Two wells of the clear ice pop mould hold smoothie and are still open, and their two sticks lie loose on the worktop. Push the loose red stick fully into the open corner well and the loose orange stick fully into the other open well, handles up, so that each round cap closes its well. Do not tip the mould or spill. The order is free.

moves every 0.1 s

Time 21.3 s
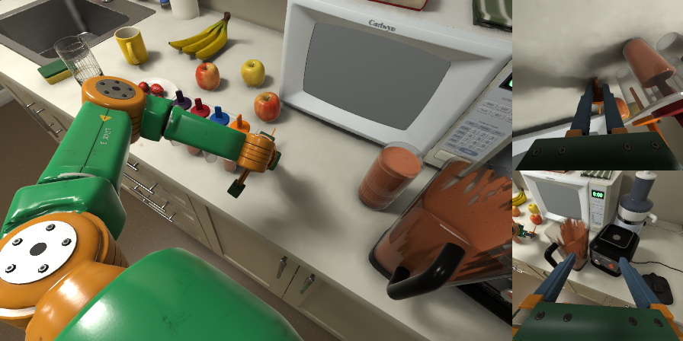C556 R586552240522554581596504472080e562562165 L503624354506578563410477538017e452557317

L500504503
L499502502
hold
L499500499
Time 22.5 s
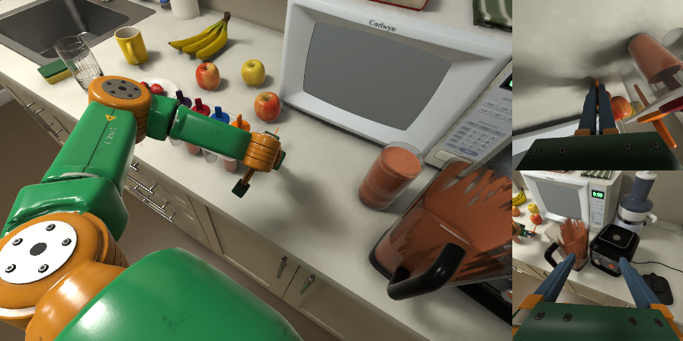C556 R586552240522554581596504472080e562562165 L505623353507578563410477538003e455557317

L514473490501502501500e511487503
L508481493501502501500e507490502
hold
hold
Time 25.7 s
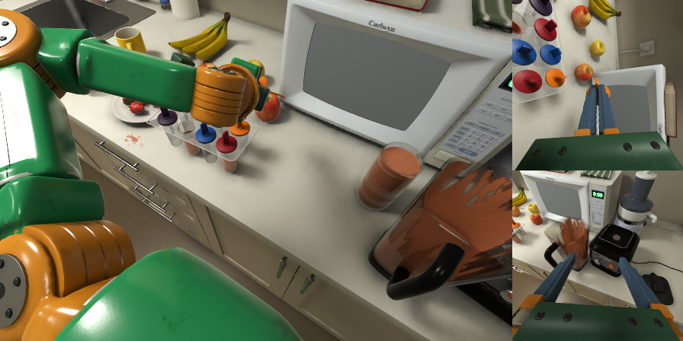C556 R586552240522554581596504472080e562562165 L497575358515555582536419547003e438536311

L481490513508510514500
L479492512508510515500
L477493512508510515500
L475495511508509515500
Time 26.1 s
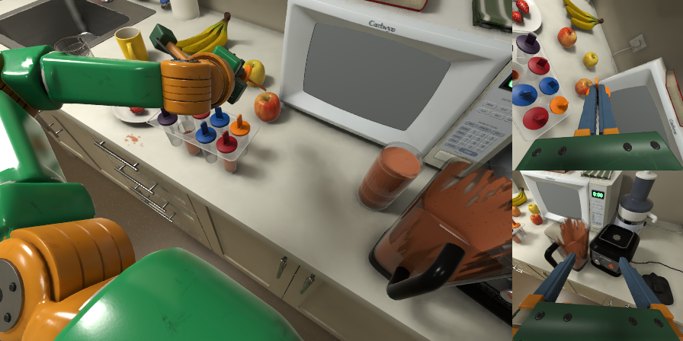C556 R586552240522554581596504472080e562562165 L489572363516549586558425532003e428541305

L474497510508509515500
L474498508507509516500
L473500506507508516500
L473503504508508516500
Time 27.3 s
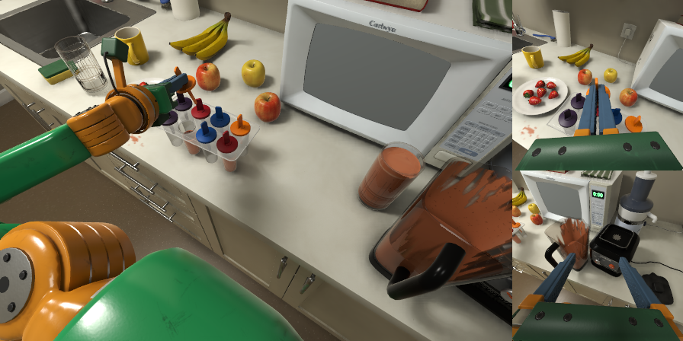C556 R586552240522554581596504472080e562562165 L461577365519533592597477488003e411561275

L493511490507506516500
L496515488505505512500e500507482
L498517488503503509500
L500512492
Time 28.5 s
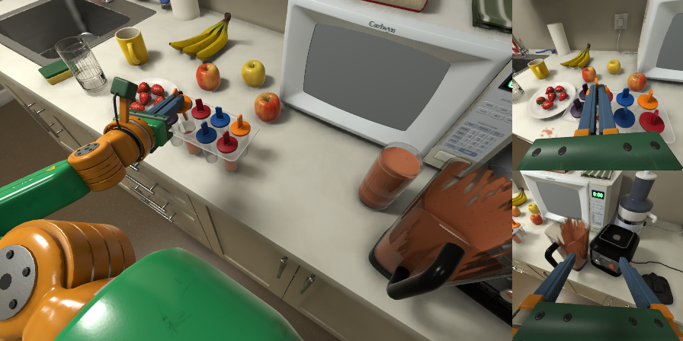C556 R586552240522554581596504472080e562562166 L459585359520529594598501479003e411564267

hold
L501500500
hold
hold
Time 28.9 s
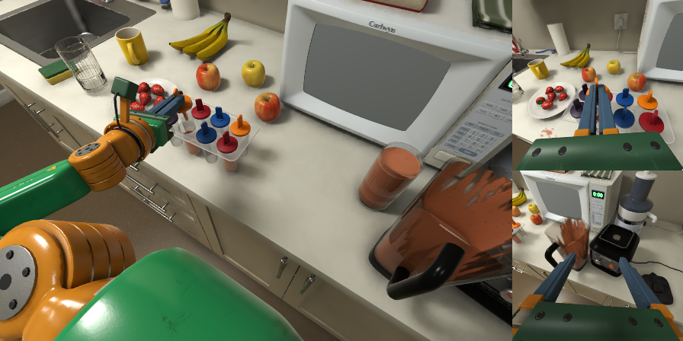C556 R586552240522554581596504472080e562562165 L459585359520529594598501479003e411564267

hold
L500513501494500501500
L499525502490500502500
L499530502490500501500
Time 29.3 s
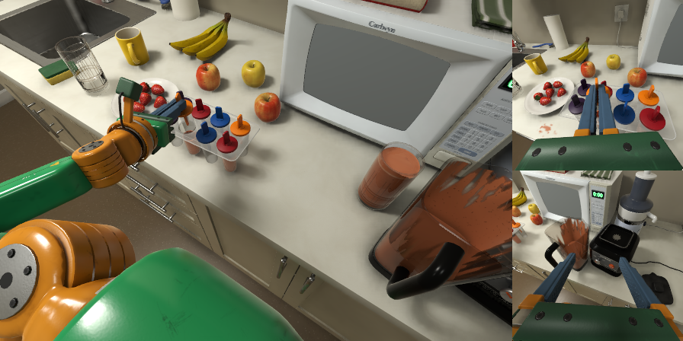C556 R586552240522554581596504472080e562562166 L459590360520536591598501478003e411562270

L499528501493500501500e502504507
L500523500e503508504
L500518499e502507501
L500512498e502505500
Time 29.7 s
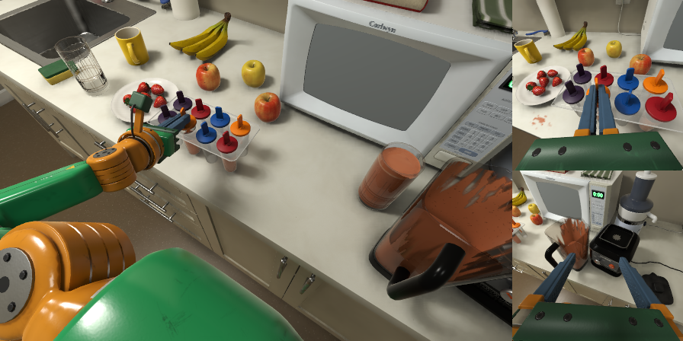C556 R586552240522554581596504472080e562562165 L459600360519541589598501478003e412564271

L500508499
L500505500
L500504500
hold
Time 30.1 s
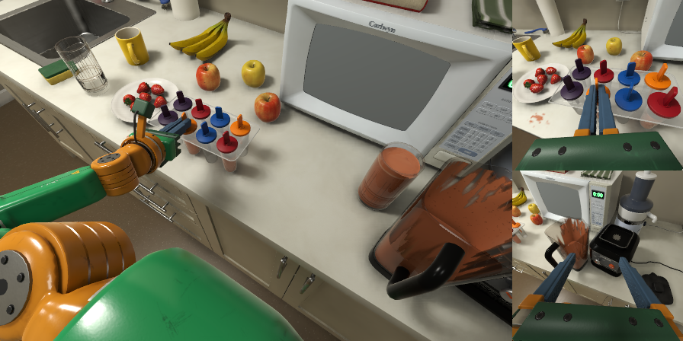C556 R586552240522554581596504472080e562562166 L459602360519541589598501478003e412566271

hold
hold
L500501501500500500500
hold
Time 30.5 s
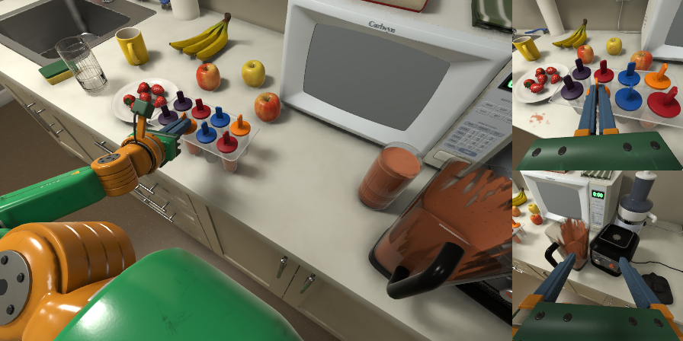C555 R586552240522554581596504472080e562562166 L458602360519541589598500478003e412566272

hold
hold
hold
hold
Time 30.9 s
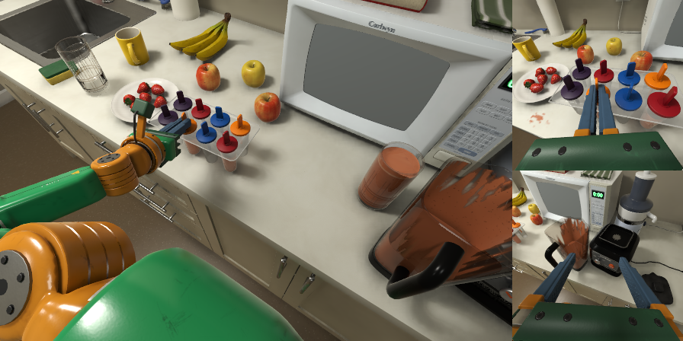C555 R586552240522554581596504472080e562562166 L458602360519541589598500478003e412565272

hold
hold
L500501501500500500521
hold
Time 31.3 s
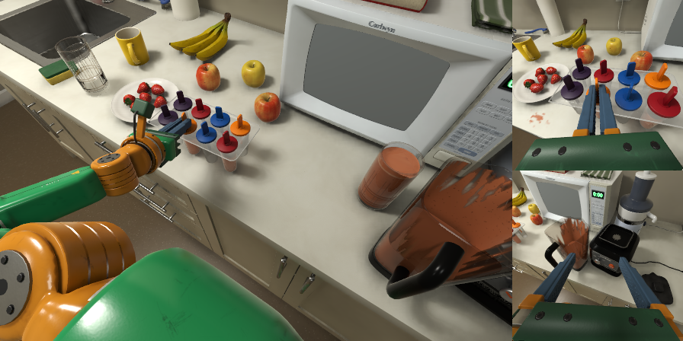C555 R586552240522554581596504472080e562562166 L458602360519541589598500478005e412566272

hold
hold
hold
L498494498
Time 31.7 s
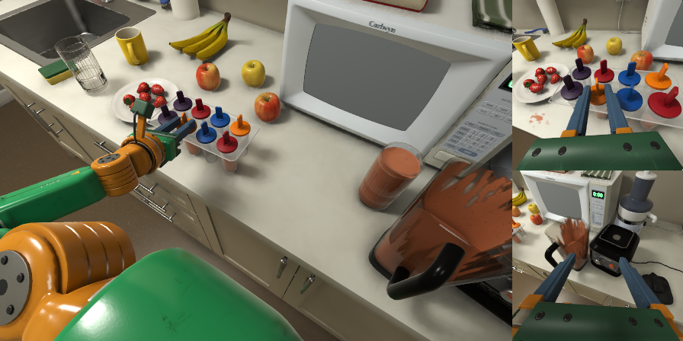C556 R586552240522554581596504472080e562562165 L458603360519541589598500478024e412566271

L495486496500500500540
L490478494499500500540
L485472492500500500540
L480470490500499500528e495478476
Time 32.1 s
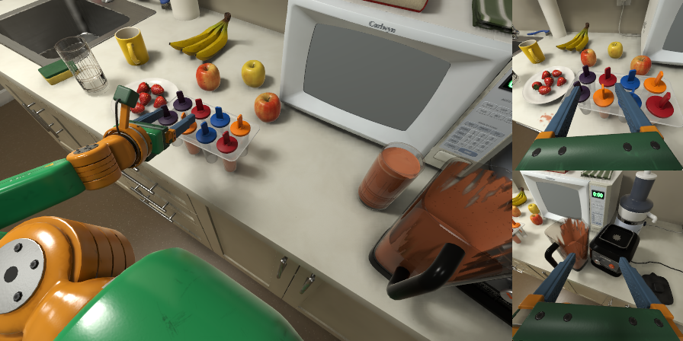C556 R586552240522554581596504472080e562562165 L454594357520542589598500478070e410558267

L477469488501499500500
L477470488
L479473490
L486481494
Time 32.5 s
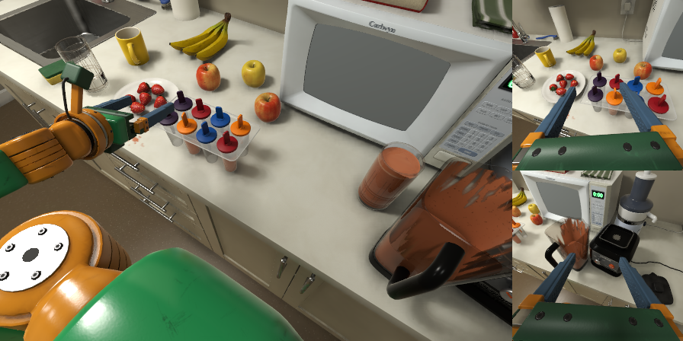C555 R586552240522554581596504472080e562562166 L445582352519542589598500479080e410546256

L493491498
hold
L500500501
hold
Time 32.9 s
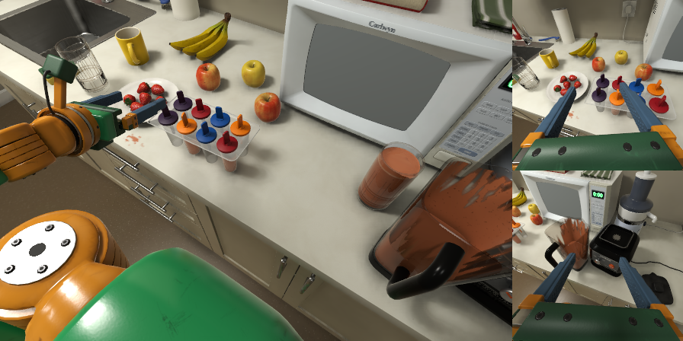C556 R586552240522554581596504472080e562562166 L443580352519541589598500479080e410543254

hold
hold
hold
hold
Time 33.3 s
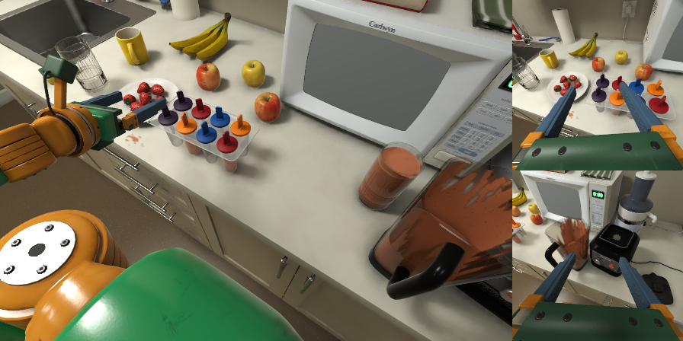C556 R586552240522554581596504472080e562562166 L443580352519541589598500479080e410543254

hold
hold
hold
hold
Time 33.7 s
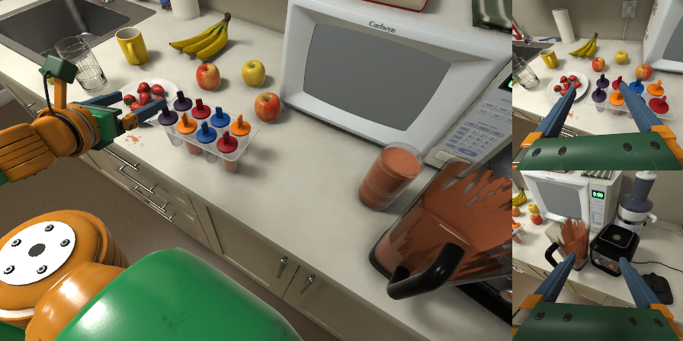C556 R586552240522554581596504472080e562562166 L443580352519541589598500479080e410543254

hold
hold
hold
hold
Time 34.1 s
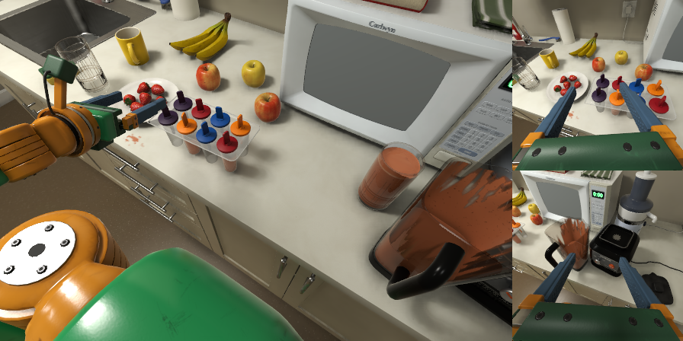C556 R586552240522554581596504472080e562562166 L443580352519541589598500479080e410543254

done
